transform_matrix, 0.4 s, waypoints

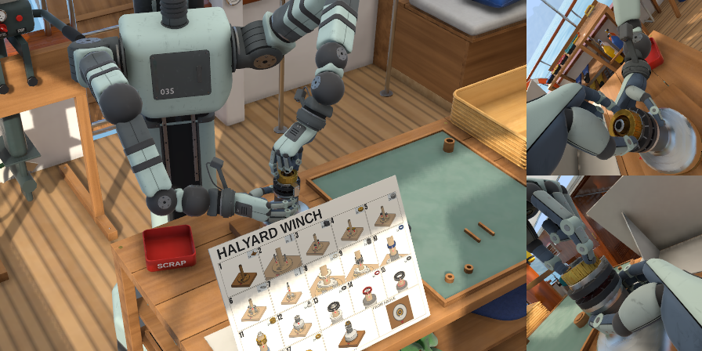R 496 183 122, -38 92 -7, 92 38 1, 45, tips 13 11 104, 17 68 105, 3 69 105, -11 70 102. L 494 184 185, 0 0 -100, -45 89 0, 23, tips 13 -14 104, 16 -63 105, 5 -37 53, -8 -35 48. Base. Camera 1838 -141 1172, -79 16 -59, 20 98 0
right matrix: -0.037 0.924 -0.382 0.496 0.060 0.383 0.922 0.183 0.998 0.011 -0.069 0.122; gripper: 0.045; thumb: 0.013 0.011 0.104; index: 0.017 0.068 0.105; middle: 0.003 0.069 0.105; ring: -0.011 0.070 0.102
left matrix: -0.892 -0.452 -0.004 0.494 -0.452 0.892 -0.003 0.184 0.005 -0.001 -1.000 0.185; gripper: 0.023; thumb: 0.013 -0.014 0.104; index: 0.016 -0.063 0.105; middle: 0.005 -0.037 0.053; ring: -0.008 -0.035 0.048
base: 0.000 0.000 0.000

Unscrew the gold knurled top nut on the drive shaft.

right matrix: -0.032 0.924 -0.382 0.497 0.060 0.383 0.922 0.182 0.998 0.007 -0.068 0.121; gripper: 0.030; thumb: 0.016 0.049 0.092; index: 0.017 0.045 0.100; middle: 0.003 0.055 0.102; ring: -0.011 0.064 0.102
left matrix: -0.251 -0.968 -0.005 0.497 -0.968 0.251 -0.001 0.185 0.002 0.005 -1.000 0.185; gripper: 0.008; thumb: 0.016 -0.037 0.099; index: 0.015 -0.041 0.099; middle: 0.005 -0.038 0.052; ring: -0.008 -0.036 0.047
